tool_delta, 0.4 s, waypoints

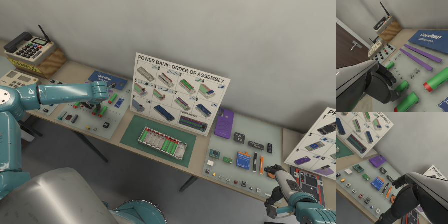R 382 613 76, 0 100 0, 33 0 94, 96, tips 15 -12 123, 21 106 124, 4 106 125. L -338 723 454, 0 100 0, 94 0 -35, 22, tips 15 -28 125, 21 -65 126, 5 -66 125. Base. Camera 1620, 4 86 52, 100 -5 0

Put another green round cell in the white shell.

R500500500500500500500t500500500 L501502518499500499501t500500500i500500500m500500500 B500501500
